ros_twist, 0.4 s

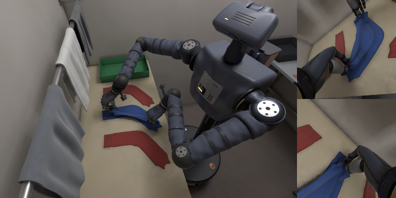R 552 -297 851, 0 1 -100, 99 -10 0, 0, tips 15 39 125, 21 52 126, 6 53 126, -12 47 122, -28 49 109. L 347 -112 849, 0 0 -100, -100 7 0, 0, tips 17 -38 126, 22 -53 126, 9 -52 127, -12 -47 122, -28 -49 109. Base. Camera 595 328 1636, -29 -58 -76, -90 44 0

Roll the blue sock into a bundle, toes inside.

right_twist: {linear: {x: 0.007, y: 0.009, z: -0.058}, angular: {x: 0.00, y: 0.00, z: 0.00}}
right_gripper: {position: 0.000}
right_thumb: {thumb_x: 0.000, thumb_y: 0.000, thumb_z: 0.000}
right_index: {index_x: 0.000, index_y: 0.000, index_z: 0.000}
right_middle: {middle_x: 0.000, middle_y: 0.000, middle_z: 0.000}
right_ring: {ring_x: 0.000, ring_y: 0.000, ring_z: 0.000}
right_little: {little_x: 0.000, little_y: 0.000, little_z: 0.000}
left_twist: {linear: {x: 0.007, y: 0.010, z: -0.057}, angular: {x: 0.00, y: 0.00, z: 0.01}}
left_gripper: {position: 0.000}
left_thumb: {thumb_x: 0.000, thumb_y: 0.000, thumb_z: 0.000}
left_index: {index_x: 0.000, index_y: 0.000, index_z: 0.000}
left_middle: {middle_x: 0.000, middle_y: 0.000, middle_z: 0.000}
left_ring: {ring_x: 0.000, ring_y: 0.000, ring_z: 0.000}
left_little: {little_x: 0.000, little_y: 0.000, little_z: 0.000}
cmd_vel: {linear: {x: 0.000, y: 0.000}, angular: {z: 0.000}}
